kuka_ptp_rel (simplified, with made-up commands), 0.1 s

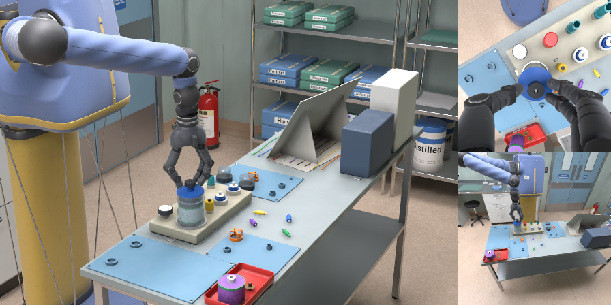R joints 108 42 -115 119 -73 6 105, 664 -218 147, 0 0 -100, 51 86 0, 42, tips 0 -33 176, 15 33 178, -15 32 178. Torso joints 794. Base. Camera 1766 -1876 1052, -46 80 -38, 87 50 0

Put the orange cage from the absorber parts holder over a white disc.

PTP_REL {A1 1.51, A2 -0.34, A3 -1.03, A4 0.06, A5 0.61, A6 0.99, A7 0.18}
GRIP(42.2)
